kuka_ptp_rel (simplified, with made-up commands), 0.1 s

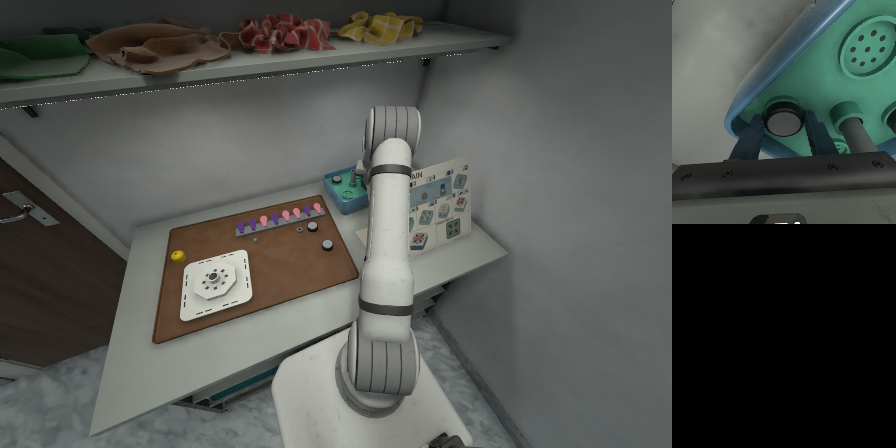R joints 29 46 81 -4 38 11, 661 -340 85, 21 -16 -97, 61 79 0, 45. Torso joints 516. Base. Camera -4 117 706, 61 -28 -74, -41 -91 0

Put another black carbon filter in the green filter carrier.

GRIP(57.1)
